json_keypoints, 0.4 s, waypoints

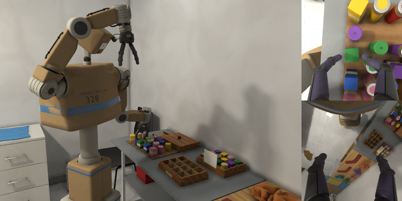R 239 57 709, 14 0 -99, 0 100 0, 126, tips 0 -74 146, 0 74 147. L -33 605 91, -26 10 -96, 36 93 0, 52, tips 0 34 146, 0 -34 146. Base. Camera 947 -972 781, -48 85 -21, 87 50 1
{"right": {"points": [222.2, 57.1, 827.8, 238.7, -15.8, 708.8, 238.7, 130.3, 709.0], "thumb": [0.0, -74.4, 146.1], "index": [0.0, 73.6, 146.7]}, "left": {"points": [-1.8, 592.9, 206.3, -19.8, 638.5, 91.1, -45.5, 571.7, 90.9], "thumb": [0.0, 34.4, 145.7], "index": [0.0, -33.8, 146.4]}, "base": [0.0, 0.0, 0.000]}

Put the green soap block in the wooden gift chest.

{"right": {"points": [222.5, 57.2, 827.6, 239.2, -15.8, 708.8, 239.1, 130.3, 708.8]}, "left": {"points": [-1.7, 593.5, 181.9, -19.6, 639.6, 66.7, -45.6, 571.8, 66.5], "thumb": [0.0, 35.3, 145.7], "index": [0.0, -34.5, 146.5]}, "base": [0.2, 0.0, 0.000]}
